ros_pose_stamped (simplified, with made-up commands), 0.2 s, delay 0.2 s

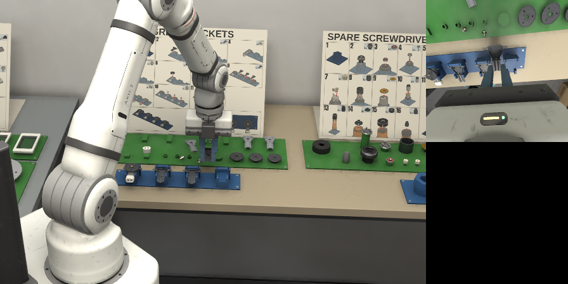R 526 125 70, 1 1 -100, 67 -74 0, 16. Base. Camera -545 -913 1024, 62 59 -52, 70 -71 2
pose: {position: {x: 0.5262, y: 0.1253, z: 0.0696}, orientation: {x: -0.933, y: -0.360, z: -0.004, w: 0.004}}
gripper: {position: 0.0163}
base: {forward: 0.0000, left: 0.0000, turn_left: 0.000}

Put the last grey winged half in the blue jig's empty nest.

pose: {position: {x: 0.5167, y: 0.0696, z: 0.0575}, orientation: {x: -0.932, y: -0.362, z: -0.003, w: -0.002}}
gripper: {position: 0.0132}
base: {forward: -0.0001, left: 0.0000, turn_left: 0.000}
